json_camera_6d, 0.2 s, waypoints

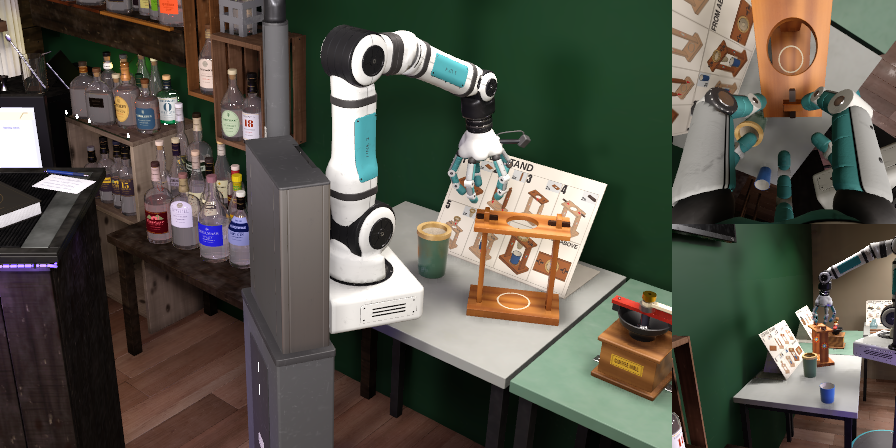R 340 -81 2037, 12 89 45, -92 27 -28, 75, tips 0 -46 147, 43 -14 147, 27 37 147, -27 37 147, -44 -14 147. Base. Camera 1110, 1 -90 -43
{"arm": {"position": [0.340, -0.081, 2.037], "rotation": [0.364, 0.379, -0.851, -0.923, 0.266, -0.277], "gripper": 0.075, "thumb": [0.000, -0.046, 0.147], "index": [0.043, -0.014, 0.147], "middle": [0.027, 0.037, 0.147], "ring": [-0.027, 0.037, 0.147], "little": [-0.044, -0.014, 0.147]}, "base": [0.000, 0.000, 0.000]}

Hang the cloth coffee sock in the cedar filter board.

{"arm": {"position": [0.309, -0.088, 2.068], "rotation": [0.289, 0.498, -0.818, -0.943, 0.295, -0.154], "gripper": 0.092, "thumb": [0.000, -0.055, 0.147], "index": [0.053, -0.018, 0.147], "middle": [0.033, 0.045, 0.147], "ring": [-0.033, 0.045, 0.147], "little": [-0.053, -0.017, 0.147]}, "base": [0.000, 0.000, 0.000]}
